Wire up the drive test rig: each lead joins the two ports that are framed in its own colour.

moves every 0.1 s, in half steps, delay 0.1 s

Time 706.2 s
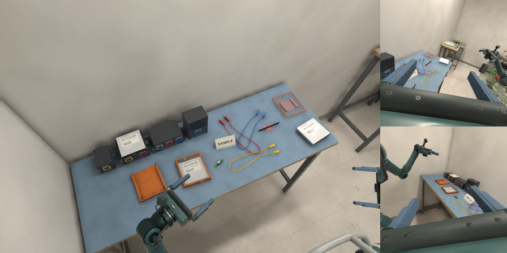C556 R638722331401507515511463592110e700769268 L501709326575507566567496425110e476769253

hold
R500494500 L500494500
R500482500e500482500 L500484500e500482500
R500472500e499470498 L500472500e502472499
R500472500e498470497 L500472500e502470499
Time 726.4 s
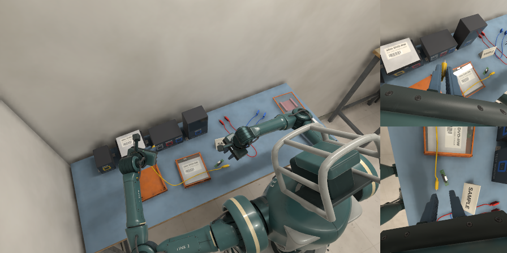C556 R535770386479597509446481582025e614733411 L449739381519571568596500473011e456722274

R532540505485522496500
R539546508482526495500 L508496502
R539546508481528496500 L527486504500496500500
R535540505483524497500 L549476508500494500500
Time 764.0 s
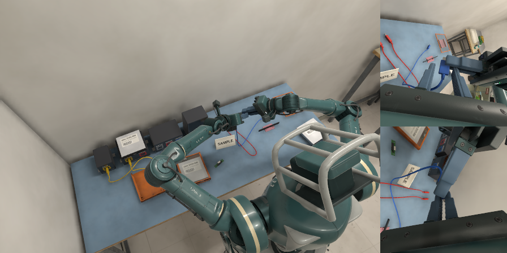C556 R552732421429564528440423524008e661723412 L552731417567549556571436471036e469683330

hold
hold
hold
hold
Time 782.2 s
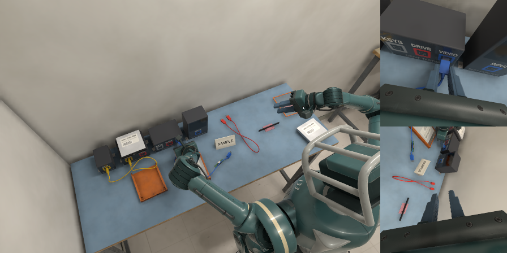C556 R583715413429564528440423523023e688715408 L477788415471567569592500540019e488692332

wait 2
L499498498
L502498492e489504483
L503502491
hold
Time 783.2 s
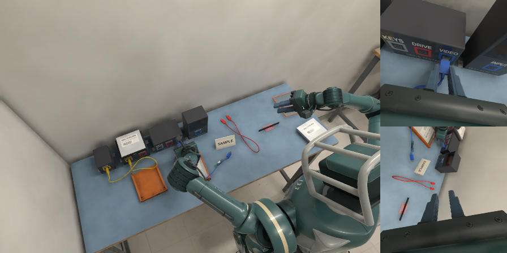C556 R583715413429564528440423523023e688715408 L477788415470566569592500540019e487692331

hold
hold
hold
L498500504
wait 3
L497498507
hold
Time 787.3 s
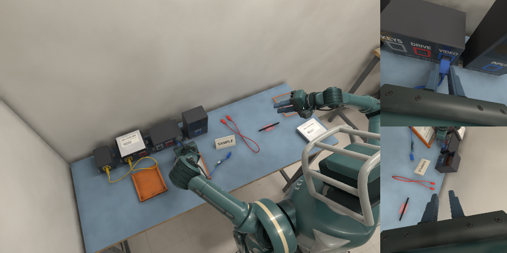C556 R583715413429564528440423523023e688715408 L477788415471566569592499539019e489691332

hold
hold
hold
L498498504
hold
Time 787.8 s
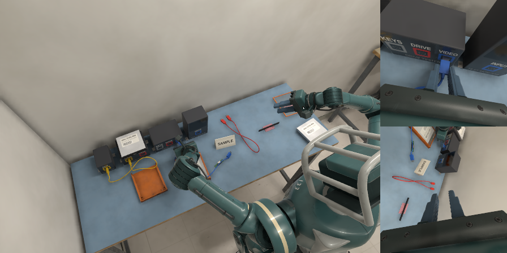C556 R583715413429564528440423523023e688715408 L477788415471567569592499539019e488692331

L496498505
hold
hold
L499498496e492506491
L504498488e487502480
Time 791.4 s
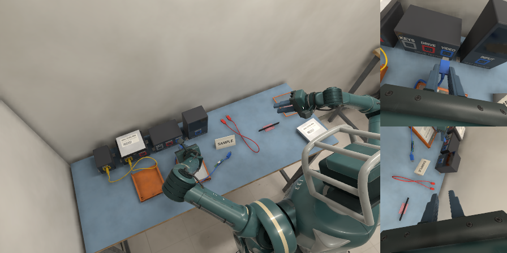C556 R583715413429564528440423523023e688715408 L480775403470565570592500540019e484683317

L506450467501498502500e501466451
L503474483
L501492494500500500500
hold
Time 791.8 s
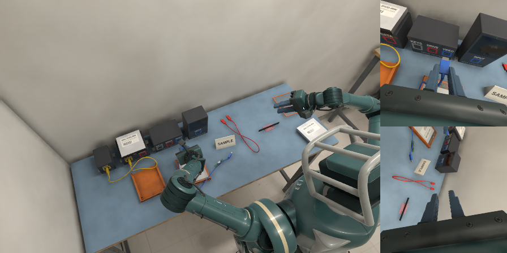C556 R583715413429564528440423523023e688715408 L481768398469564570591500540019e485678310

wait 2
L501498502
L499496503500502500500
L501490504
L499484503500504500500e510482500
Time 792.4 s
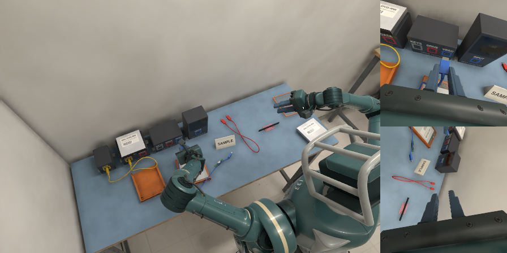C556 R583715413429564528440423523023e688715408 L481767399470565570592500540019e485677310

L502476503500504500500e517470500
L502472503500506500500e520468501
L505466504500508500500e525462498
L507460503500512500500e531456496
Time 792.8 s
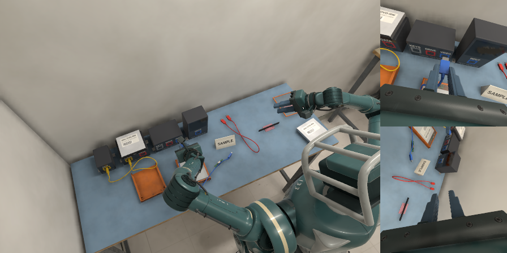C556 R583715413429564528440423523023e688715408 L482762399472564571593500536019e489671310

L510454500500514500500e535452491
L514448495500516500500e536452485
L518450490500518500500e533456478
L520452487500518500500e526464470
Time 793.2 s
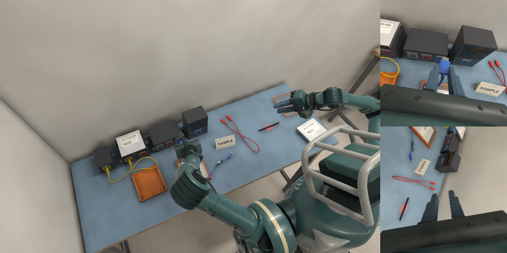C556 R583715413429564528440423523023e688715408 L484752399480564574597500526019e496661307

L520458484500518500500e519474463
L521464481500518500500e511480459
L523470477500518500500e504488456
L524474474500518500500e498496451
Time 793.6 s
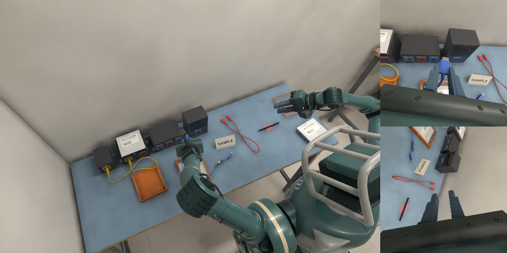C556 R583715413429564528440423523023e688715408 L488744395489565576599500514019e499656298

L527478472500520500500e493504447
L526484470500518500500e490510446
L523490470500516500500
L521496471500514500500
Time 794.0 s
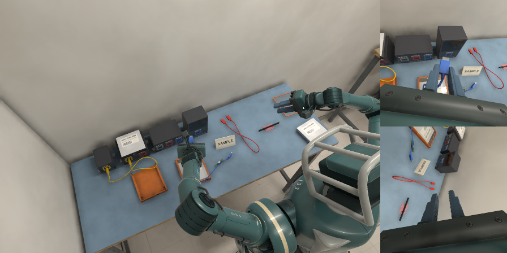C556 R583715413429564528440423523023e688715408 L494740389499565576600501501019e497658287

L518500473500512500500e479526454
L513502477500510500500
L510504479499508498500e470542452
L507506481e467552455
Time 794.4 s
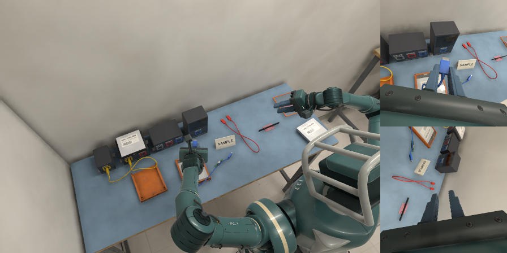C556 R583715413429564528440423523023e688715408 L497740384505565576600501493019e493664278

L505506487500502500500e461566456
L503506491e457584454
L501504494e456598457
L498504494e463604462
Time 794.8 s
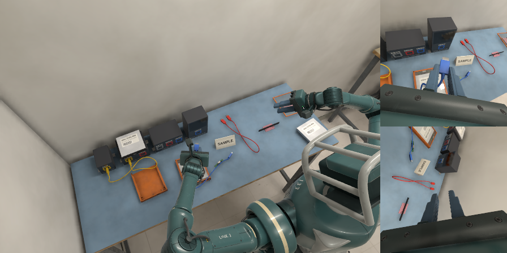C556 R583715413429564528440423523023e688715408 L498741381506565576600500492019e485680269

L498506494e468608466
L498506494500498500500e475606478
L497506495e483598485
L495506496500496500500e490578492
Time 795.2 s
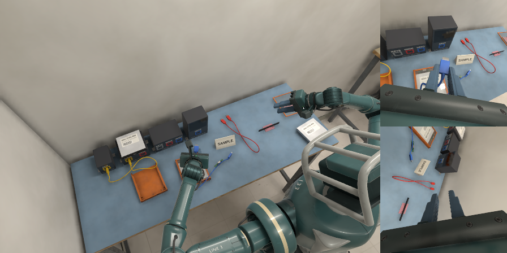C556 R583715413429564528440423523023e688715408 L497742380506565576600500493019e479702264

L493506497500494500500e495552496
L486506500500488500500e496538501
L473500506500478500500
L466492514500470500500
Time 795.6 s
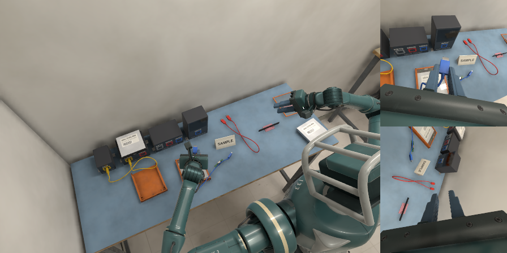C556 R583715413429564528440423523023e688715408 L494743379501565576600500499019e478712264

L463482517500468500500e489560534
L468476517500472500500
L473472513499474503500
L478476510498478501500
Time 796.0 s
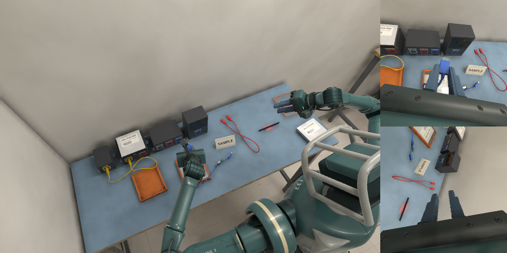C556 R583715413429564528440423523023e688715408 L487739382485564575598500520019e476723272

L481476511500480500500
L484478508500484500500e496514529
L487480506500486500500
L489482505500488500500
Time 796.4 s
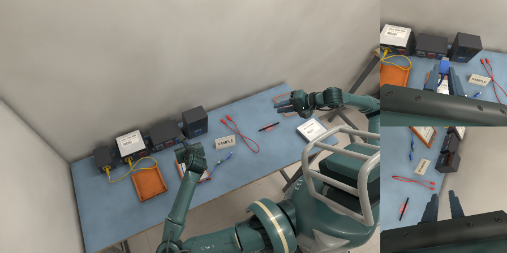C556 R583715413429564528440423523023e688715408 L484735384474565572594500533019e476727279

L493486504500490500500
L495490503500492500500
L497494502
L498496501
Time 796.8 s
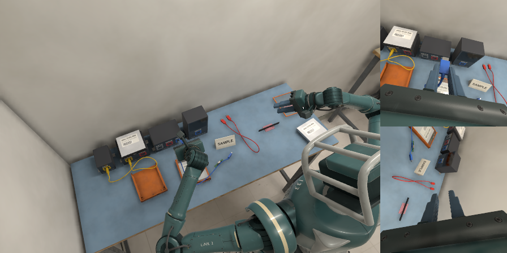C556 R583715413429564528440423523023e688715408 L482732385470565570592500540019e475729283

hold
hold
hold
L500522510
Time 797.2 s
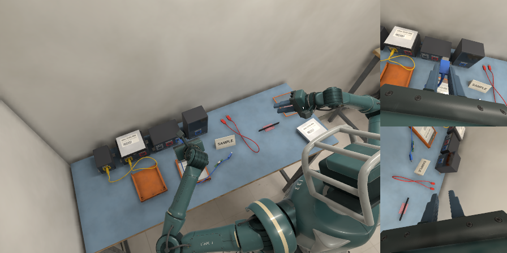C556 R583715413429564528440423523023e688715408 L482731385470565570592500540019e475729283

L498546523
L497572538
L496588548
L498594550
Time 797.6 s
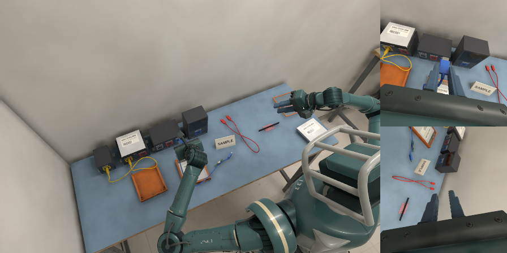C556 R583715413429564528440423523023e688715408 L481745392470565570592500540019e477736287

L498594550
L498594550500500500500
L498596550
L497594546
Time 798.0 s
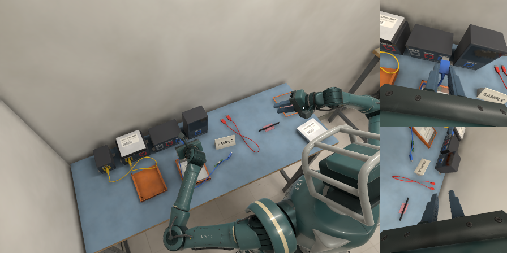C556 R583715413429564528440423523023e688715408 L480765403470565570592500540019e481746293

L496590541
L497582531500500500500
L497574521e515524512
L498562511
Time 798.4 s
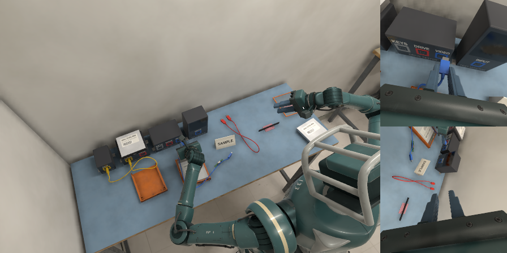C556 R583715413429564528440423523023e688715408 L480782410470565570592500540019e485754298

L497548507
L499530503
hold
hold
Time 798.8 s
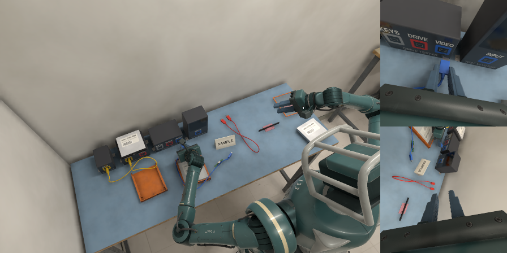C556 R583715413429564528440423523023e688715408 L479789411470565570592500540019e486756298

hold
L500500500
L498500501
L492500506498500501500
L483498511
L482498512498498501500
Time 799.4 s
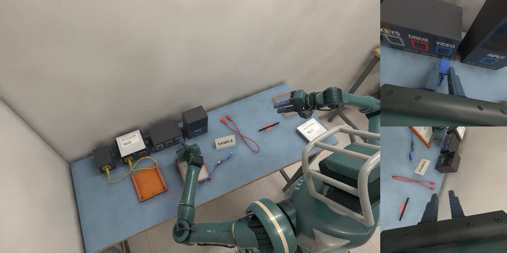C556 R583715413429564528440423523023e688715408 L478789412470565569592501540019e486756299

L486500512
L492500510
L494500509
L497500509
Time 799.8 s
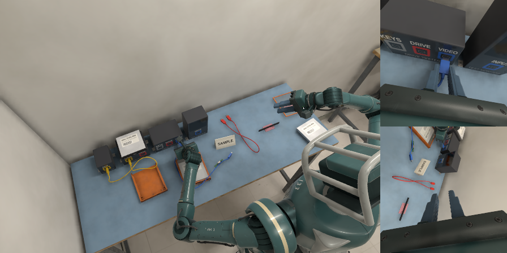C556 R583715413429564528440423523023e688715408 L475789414469566569591501540019e487756301

L497500509
L497498507
L497498507
hold
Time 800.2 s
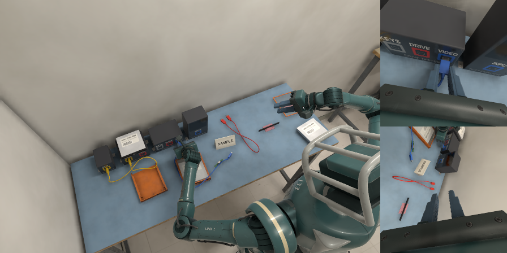C556 R583715413429564528440423523023e688715408 L475789414469566568591501540019e487756302

hold
L496498512
L492498517
L490498524
L489500527
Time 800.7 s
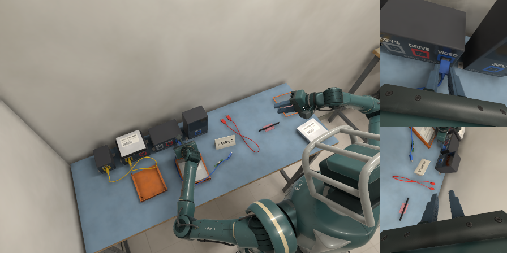C556 R583715413429564528440423523023e688715408 L475789415469567568591501540019e487756304

L489500527
L490498521
L488498522
L490498521
L491498516
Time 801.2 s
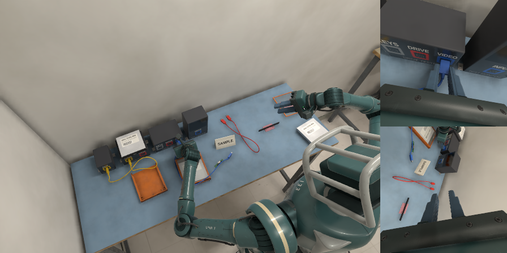C556 R583715412428564528440423523023e688715408 L475789416469567568591501541019e487756305

L495498511
L498498504
L500498500
L502498499
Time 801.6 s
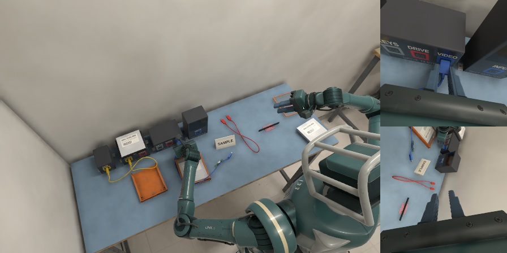C556 R583715413429564528440423523023e688715408 L475789416469566568591501540019e487756304

hold
hold
L502498499502500499515
hold
hold
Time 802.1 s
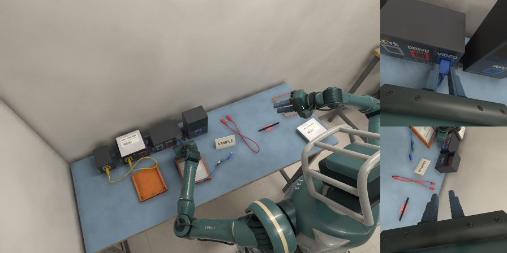C556 R583715413429564528440423523023e688715408 L475789416469566569591500541029e487756303

hold
R498504501499500498500 L501498497
R490520500496502493500 L506480484501502502500
R478542496493504486500 L513458469501504502500
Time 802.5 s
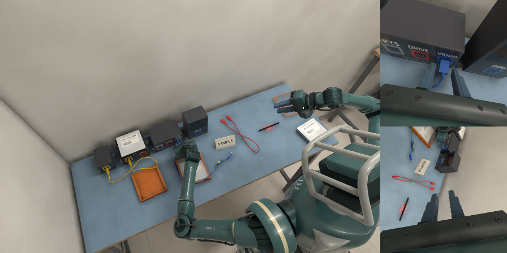C556 R583716413429565527439424524023e687715408 L475788415469565569591500540034e487756302

R464566493488506479500 L522432454503512501500
R455586494487508473500 L528416445504522499500
R452594494484508470500 L536410442504528499500
R452594494484508470500 L545410445504532499500
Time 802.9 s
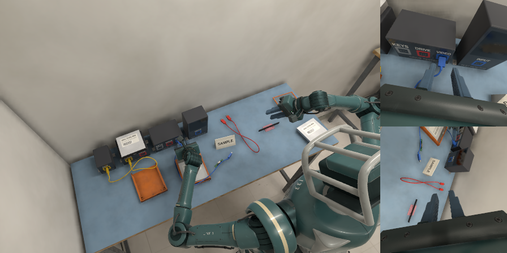C556 R575731412442578524429437533023e673717413 L480774405476563574595500530034e480746290

R452594494484508470500 L559410451507534500500
R452592494484508470500 L569414456507536500500e481428447
R451592492484510470500 L580420458507536500500
R452592494484510470500 L579426464507534500500
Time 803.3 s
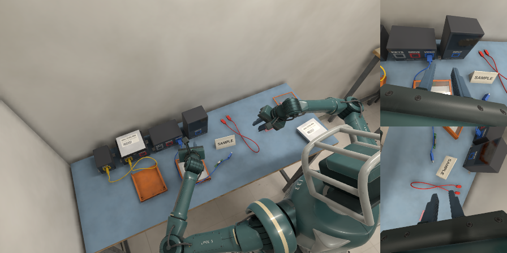C556 R565750411462591517420459543023e655720415 L493756395495560580600500507034e477732279

R453592491484508470500 L568442471506526498500
R453592491483508468500 L550456478504520499500
R454586492484508470500 L527478489
R456582491484508472500 L509492496
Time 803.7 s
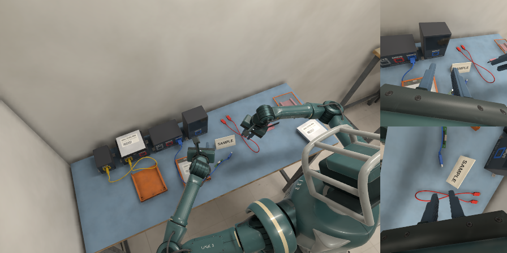C556 R555769409485599508416483552023e635725411 L505745390508557582599500490034e476726275

R464566493488506479500
R475546495493504486500
R489524498497502492500
hold
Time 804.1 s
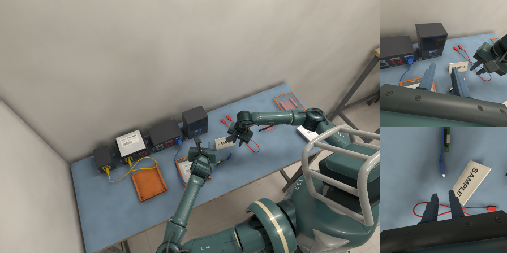C556 R549782408500600500417500556023e624728406 L506744389509557582599500489034e476726275

hold
hold
R498498501
R497502499
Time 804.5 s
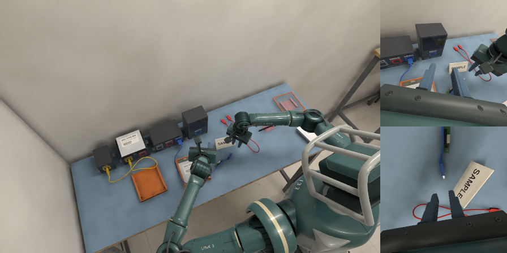C556 R549782408500600500417500556023e624728406 L506744389509557582599500489034e476726275

R488516489
R478534478
R473542475
R477542480498502501500
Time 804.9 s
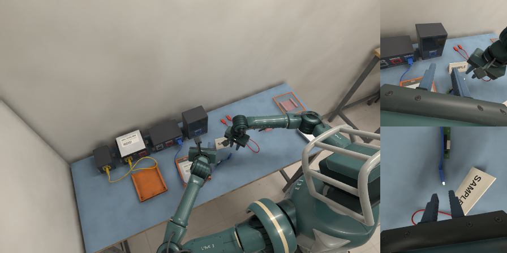C556 R545788404500600500417500556023e620731404 L506744389509557582599500489034e476726275

R485538486
R492534491
R496530498
R498528501
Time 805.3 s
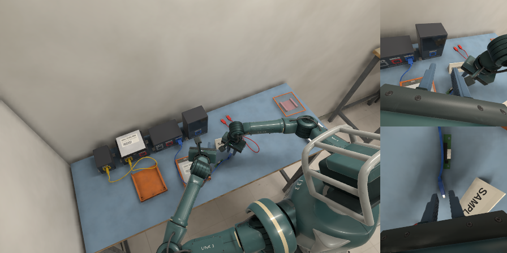C556 R543795402500600499417500557023e618734402 L506744389509557582599500489034e476726275

R500518500
hold
hold
hold
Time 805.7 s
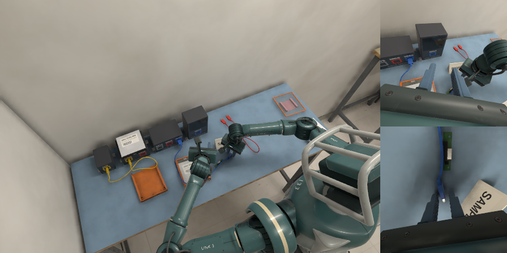C556 R543797402500600500417500556023e618735401 L506744389509557582599500489034e476726275

R500498500500500500477
hold
hold
hold
hold
